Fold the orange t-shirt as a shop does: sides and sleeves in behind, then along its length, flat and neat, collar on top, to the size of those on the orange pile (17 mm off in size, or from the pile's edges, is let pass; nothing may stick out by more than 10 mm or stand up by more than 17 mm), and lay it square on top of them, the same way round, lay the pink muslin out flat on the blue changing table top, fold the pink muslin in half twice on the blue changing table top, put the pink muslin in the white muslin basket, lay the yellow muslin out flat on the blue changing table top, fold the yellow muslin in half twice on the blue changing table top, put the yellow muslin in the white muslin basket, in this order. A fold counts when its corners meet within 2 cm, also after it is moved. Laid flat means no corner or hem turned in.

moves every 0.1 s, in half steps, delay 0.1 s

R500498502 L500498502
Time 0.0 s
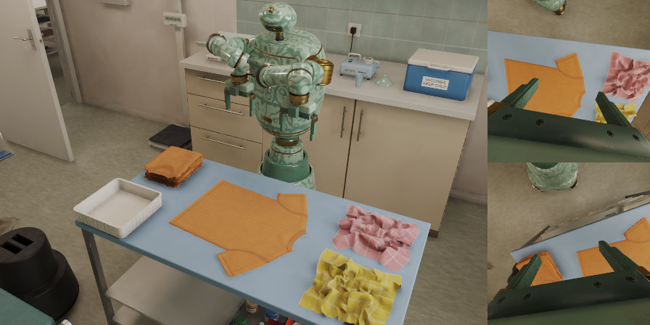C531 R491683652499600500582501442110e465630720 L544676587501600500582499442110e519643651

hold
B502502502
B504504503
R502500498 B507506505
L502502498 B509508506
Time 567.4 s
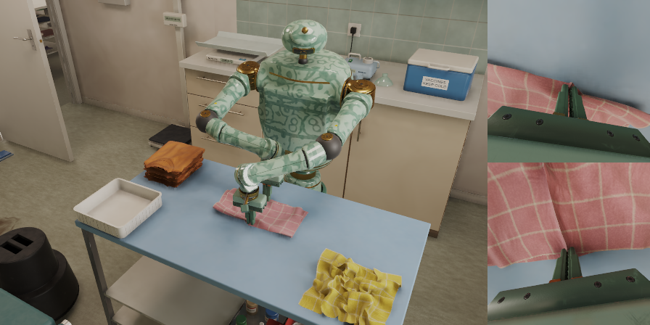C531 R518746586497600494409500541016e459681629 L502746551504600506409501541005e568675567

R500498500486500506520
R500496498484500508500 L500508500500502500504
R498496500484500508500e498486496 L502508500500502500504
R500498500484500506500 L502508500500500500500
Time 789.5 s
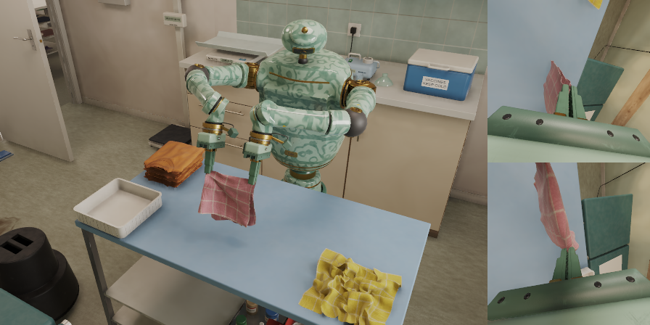C531 R468686542487591461462459417002e452636633 L503686526481591464462459417004e584648558

hold
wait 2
B500498500
B500493500
B501484500
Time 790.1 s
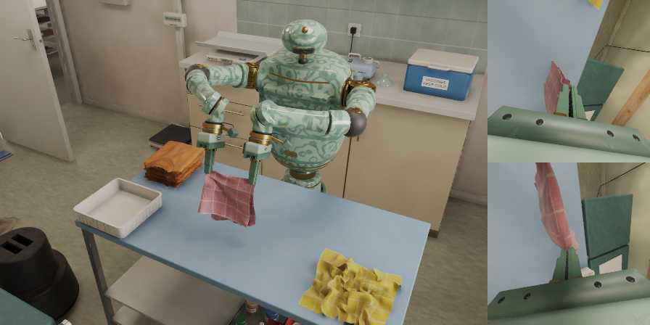C531 R467686542487591461462459417002e452636633 L503686526481591464462459417004e583648558

B501476500
B501468500
B501460500
B502454500
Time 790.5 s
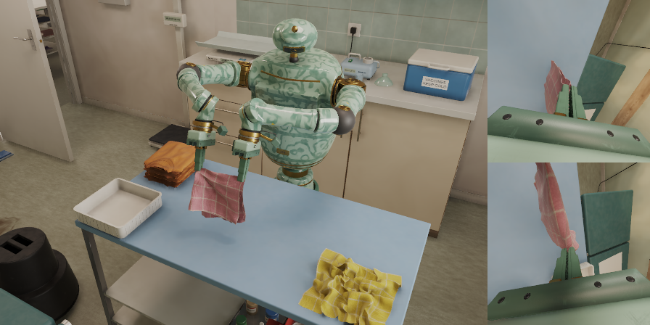C531 R457686547487591461462459417002e444636637 L493686531481591464462459417004e575648562

B502448500
B502443500
B503440500
B503436500
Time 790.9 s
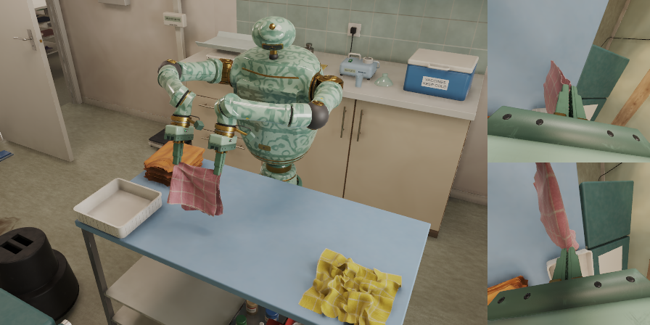C531 R437686558487591461462459417002e424636647 L472686541481591464462459417004e556648572

B503435500
B502434500
B502434500
B502435500
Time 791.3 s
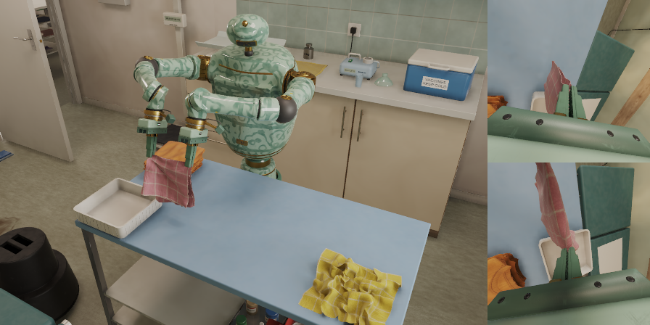C531 R408686572487591461462459417002e393636663 L444686556481591464462459417004e524648588

B503438499
B503442499
B502447500
B502452500
